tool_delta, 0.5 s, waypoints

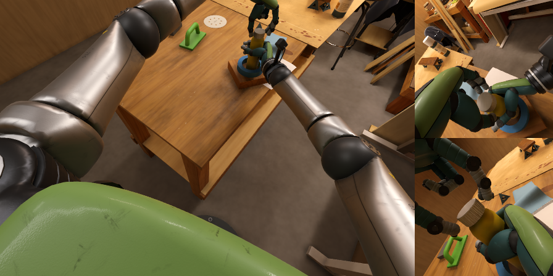R 148 442 659, -78 18 60, 61 0 79, 0, tips 16 36 122, 22 51 124, 4 46 121, -11 45 120, -27 59 108. L 181 368 628, 0 100 -1, -96 0 -28, 47, tips 15 -16 124, 24 -78 126, 6 -77 126, -10 -40 66, -21 -39 59. Camera 566, 0 87 49, 100 0 0

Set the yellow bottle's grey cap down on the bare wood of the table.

R500500500500500500500t502522493i498490495m500500500r500499499l501497499 L499500500499500499488t500494500i500509500m500506500r500500500l500500500
